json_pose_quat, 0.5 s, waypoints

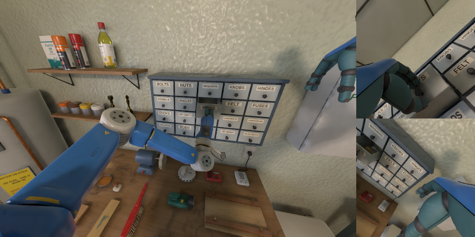R 562 -254 190, 0 0 -100, 100 0 0, 96, tips 15 -12 123, 21 106 124, 4 106 125. L 690 40 21, 100 8 0, 0 0 -100, 34, tips 15 -22 124, 21 -71 125, 4 -71 125. Camera 143 25 271, 86 26 -45, 29 -96 0
{"right": {"position": [0.562, -0.254, 0.190], "rotation": [0.001, -0.707, -0.707, 0.000], "gripper": 0.096, "thumb": [0.015, -0.012, 0.123], "index": [0.021, 0.106, 0.124], "middle": [0.004, 0.106, 0.125]}, "left": {"position": [0.690, 0.040, 0.021], "rotation": [0.519, -0.520, 0.478, -0.481], "gripper": 0.034, "thumb": [0.015, -0.022, 0.124], "index": [0.021, -0.071, 0.125], "middle": [0.004, -0.071, 0.125]}}

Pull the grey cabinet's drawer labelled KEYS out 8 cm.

{"right": {"rotation": [0.000, -0.707, -0.707, 0.000]}, "left": {"position": [0.632, 0.034, 0.020], "gripper": 0.096, "thumb": [0.015, 0.012, 0.123], "index": [0.021, -0.105, 0.124], "middle": [0.004, -0.107, 0.126]}}
